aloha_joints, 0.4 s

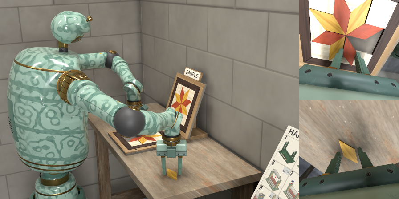R joints 77 77 -88 119 101 -88 5, 391 -371 818, 0 0 -100, 90 -44 0, 47. L joints 98 20 -109 111 -124 86 -22, 401 45 834, 0 -1 -100, -100 -1 0, 34. Torso joints 274. Base. Camera -174 -1552 1512, 36 88 -30, 92 -39 -3
[1.717, 0.346, -1.900, 1.936, -2.157, 1.493, -0.380, 0.31, 1.338, 1.352, -1.544, 2.074, 1.754, -1.531, 0.089, 0.43, 0.274, 0.000, 0.000, 0.000]

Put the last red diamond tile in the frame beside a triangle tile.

[1.712, 0.347, -1.904, 1.932, -2.161, 1.487, -0.380, 0.22, 1.334, 1.351, -1.545, 2.070, 1.750, -1.525, 0.086, 0.43, 0.274, 0.000, 0.000, 0.000]
